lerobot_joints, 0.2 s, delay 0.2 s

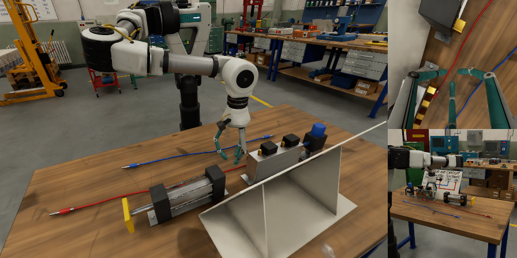R joints 82 27 -100 106 79 -79 -98, 531 -24 56, 0 0 -100, -100 3 0, 32, tips 0 -22 200, 20 11 199, -20 11 199. Torso joints 466. Base. Camera 962 -310 496, -80 27 -53, 35 94 -4
{"j1.pos": 82.3, "j2.pos": 27.2, "j3.pos": -99.8, "j4.pos": 106.2, "j5.pos": 79.1, "j6.pos": -79.0, "j7.pos": -97.6, "grip.pos": 18, "thumb_x.pos": 0.0, "thumb_y.pos": -22.1, "thumb_z.pos": 199.8, "index_x.pos": 19.5, "index_y.pos": 11.4, "index_z.pos": 199.4, "middle_x.pos": -19.6, "middle_y.pos": 11.0, "middle_z.pos": 199.4, "t1.pos": 466.1, "forward.pos": 0.0, "left.pos": 0.0, "turn_left.pos": 0.0}

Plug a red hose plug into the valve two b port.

{"j1.pos": 79.6, "j2.pos": 26.2, "j3.pos": -101.4, "j4.pos": 104.0, "j5.pos": 76.3, "j6.pos": -77.2, "j7.pos": -97.8, "grip.pos": 18, "thumb_x.pos": 0.0, "thumb_y.pos": -22.3, "thumb_z.pos": 199.8, "index_x.pos": 19.6, "index_y.pos": 11.8, "index_z.pos": 199.8, "middle_x.pos": -19.6, "middle_y.pos": 10.8, "middle_z.pos": 199.8, "t1.pos": 466.0, "forward.pos": 0.0, "left.pos": 0.0, "turn_left.pos": 0.0}
